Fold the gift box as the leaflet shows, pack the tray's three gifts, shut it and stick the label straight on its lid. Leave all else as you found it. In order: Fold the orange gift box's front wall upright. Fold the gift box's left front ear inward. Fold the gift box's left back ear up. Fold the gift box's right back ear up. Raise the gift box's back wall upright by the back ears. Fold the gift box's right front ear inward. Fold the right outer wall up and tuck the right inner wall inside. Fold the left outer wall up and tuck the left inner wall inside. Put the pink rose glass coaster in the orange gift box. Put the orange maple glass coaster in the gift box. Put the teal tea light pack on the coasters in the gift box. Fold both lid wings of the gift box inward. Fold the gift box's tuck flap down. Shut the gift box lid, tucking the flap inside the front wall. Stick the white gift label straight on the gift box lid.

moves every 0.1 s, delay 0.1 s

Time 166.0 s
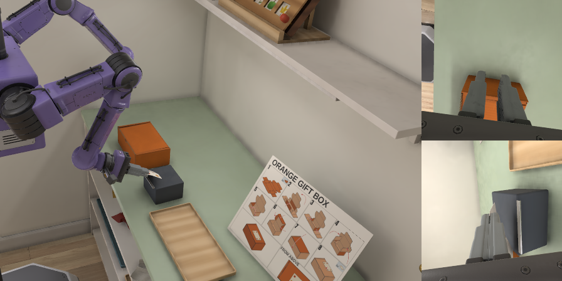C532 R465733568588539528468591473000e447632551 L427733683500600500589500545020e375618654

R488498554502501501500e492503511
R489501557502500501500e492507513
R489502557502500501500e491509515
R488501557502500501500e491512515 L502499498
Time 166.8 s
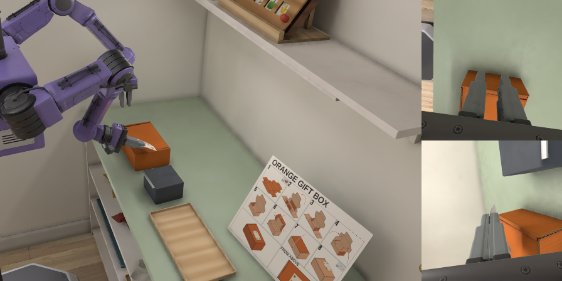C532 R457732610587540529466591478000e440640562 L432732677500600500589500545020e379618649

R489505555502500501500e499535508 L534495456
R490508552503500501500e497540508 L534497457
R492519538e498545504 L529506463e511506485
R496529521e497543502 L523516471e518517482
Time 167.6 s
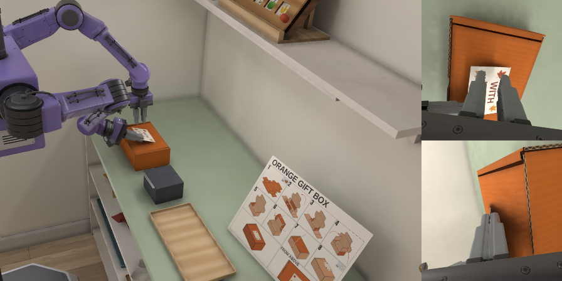C532 R454745633587540529464591481000e438665565 L448739654501600501589499546020e389626636

R499501500
hold
hold
R499500501 L500510500
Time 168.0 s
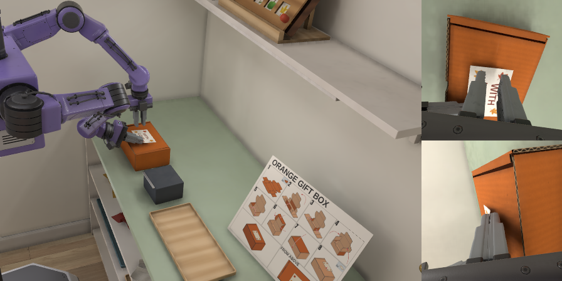C532 R453745633587540530464591481000e438666565 L448740654501600501589498546020e390626637

R498500502 L499520500500499500500
L499523500
L499518500
L500513500499500499500
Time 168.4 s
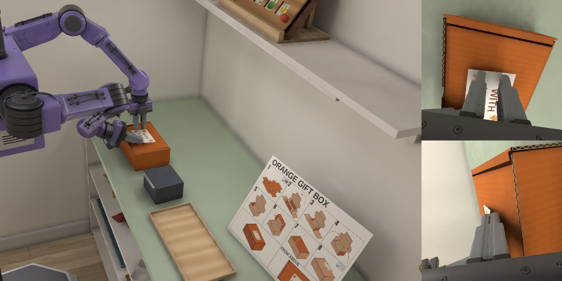C532 R453746634586540530464591481000e438666565 L448746654501600501588499547020e391631637

L500511500
L500508500500500500500
L500507500502500501500
L500507500502500502500
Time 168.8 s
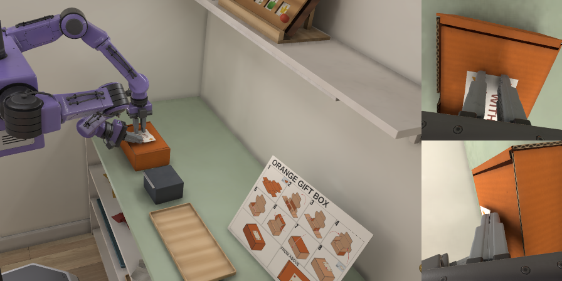C532 R453745634587540530464592481000e438666565 L448748654502600501588498547020e392633637

hold
hold
hold
R500499500500500500514
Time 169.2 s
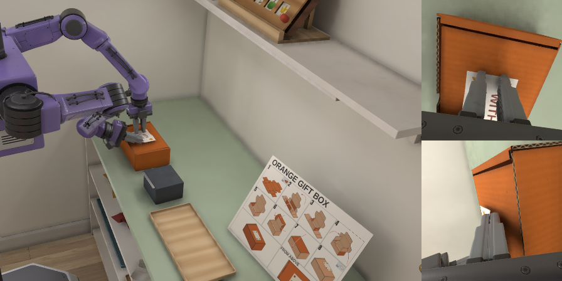C532 R453745634587540530464592481000e438666565 L448748654502600502588498547020e392633637

R499497499
R495498497
R489500495
R484499494e502505497
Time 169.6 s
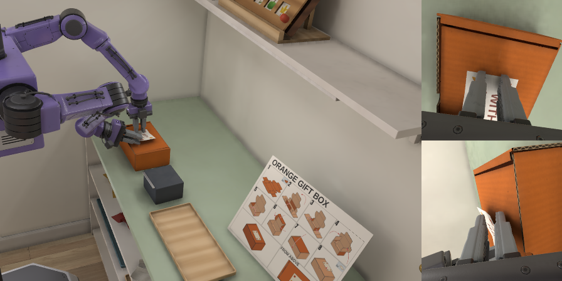C532 R451744632587540530464592482014e438665565 L448748654502600502588498547020e392633637

R482497490499500501500e504505496 L500506500
R491494476497501504500e516495487 L500501499
R503491462496500507500e526482479 L501496497499500500500
R512489453495500508500e533472471 L507494487498500499500
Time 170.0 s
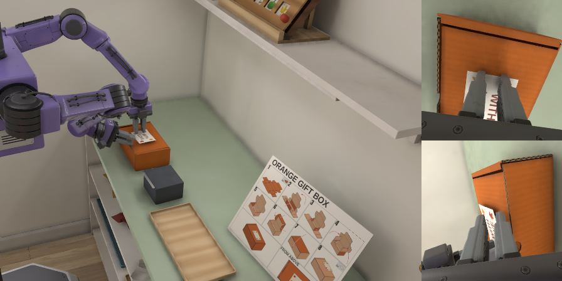C532 R446742625585545529460589479014e443664561 L448748654501600501588498547020e392632637

R513489451495500508500e531474468 L513495477498500499500
R510490457496501507500 L510503479
R508491466497501506500 L505510489
R505496480 L501512498501500501500
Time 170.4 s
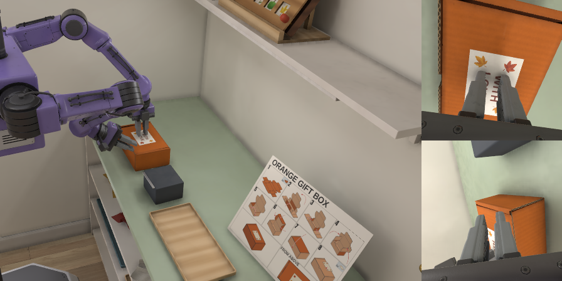C532 R450738608580554527452584475014e452655550 L451748647502600500588498547020e393633634

L500506501502500501500
L500501501e499501502
L501496499499500501500
L507494489498500500500
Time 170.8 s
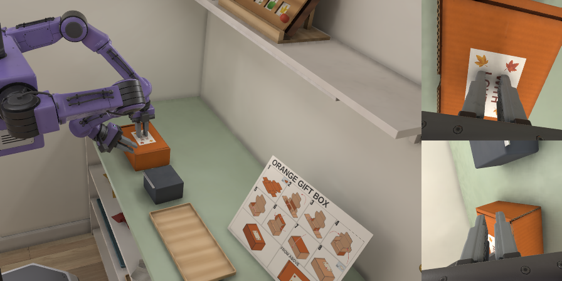C532 R450738606579555526451583474014e453654548 L452748647501600501588498547020e393633634

L512495478498500499500e500501500
L510502479
L505510489
L502511498501500501500
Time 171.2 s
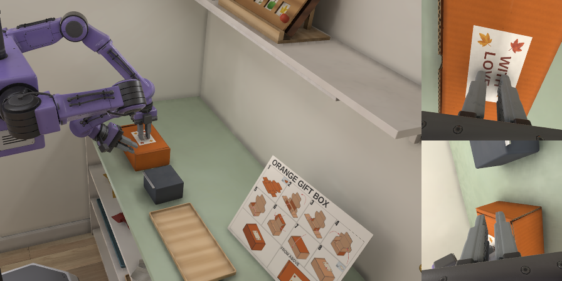C532 R450738606580555526451583475014e453654548 L455748641502600500588498547020e394635634

L501506501502500501500e502506499
R501502501499500501500 L500501501e499501504
L501496499499500500500
L507494490498500500500
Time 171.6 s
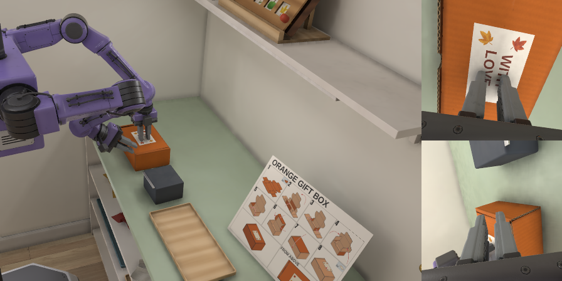C532 R450738606579556526450583474014e453654548 L455748641502600501588498547020e393635634

L512494480498500499500
L509502481e503509500
L504510490
L501511499501500501500
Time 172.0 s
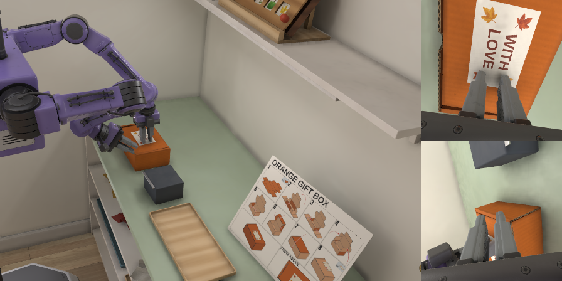C532 R450738606579556526450583474014e453654548 L458748635502600500588498547020e394637634

L501506501502500501500
L500501501e500502503
L500494501
L500485501499500500500
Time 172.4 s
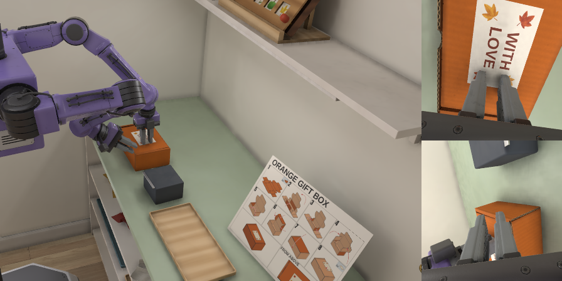C532 R450738606579556526450583474014e453654548 L458748635501600502588498547020e394637635

L500480501
L499484500
hold
hold
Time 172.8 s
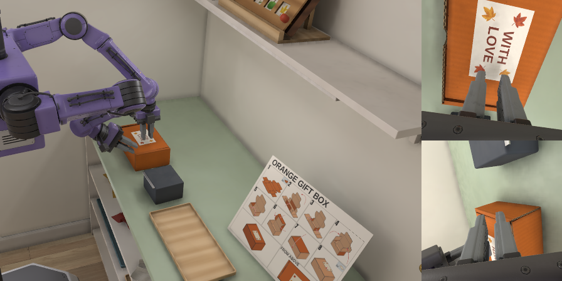C532 R450738606579556526450583474014e453654548 L458742635502600501588498547020e393633635

hold
hold
hold
R508491496497500506540 L496481504500500500540
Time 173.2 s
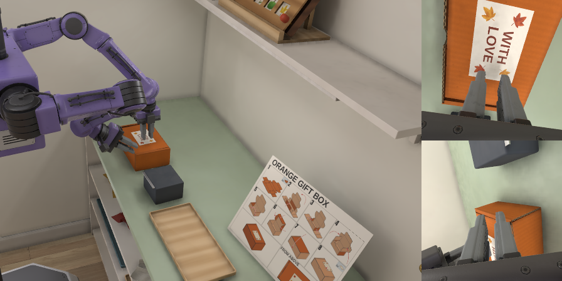C532 R450738607579556526450583474014e453654548 L458742635502600501588498547020e393633635

R518482492493500512540 L492466510
R524475490491500516538 L483463523
R523475490490500517500e516476456 L473475534
R521477492491500516500 L466484544
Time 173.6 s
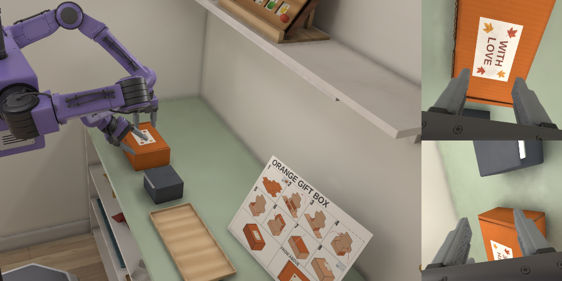C532 R458730603568571519436570467060e459644535 L453731642502600501588498547060e387623640

R518481494493500513500 L464489547
R511488497496500508500 L464490548
L465491546
L466491544
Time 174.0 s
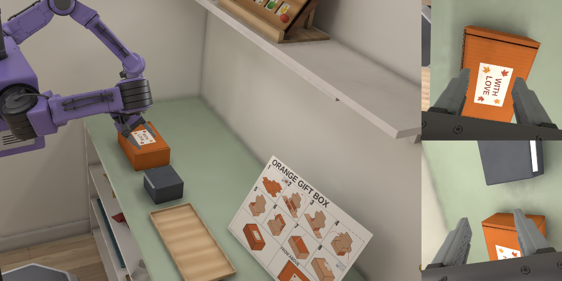C532 R462725601558580515428559463060e460641526 L440727661502600501588498547060e377617651

L468492541
L473493535
L478495528
L487497517
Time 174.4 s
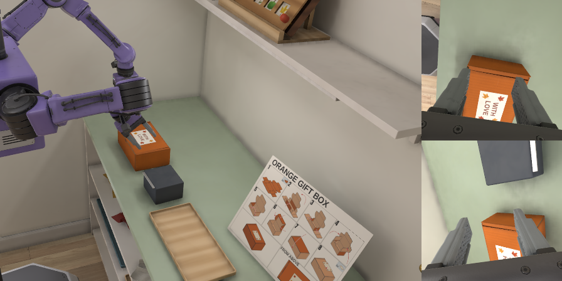C532 R462725601558580515428559463060e460641526 L430725675502600501588498547060e368614658

hold
R501500499
hold
hold
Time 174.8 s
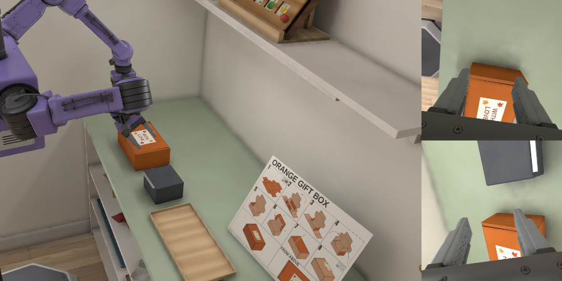C532 R462725601558580515428559463060e460641526 L429724676502600501588498547060e367614659

hold
hold
hold
hold
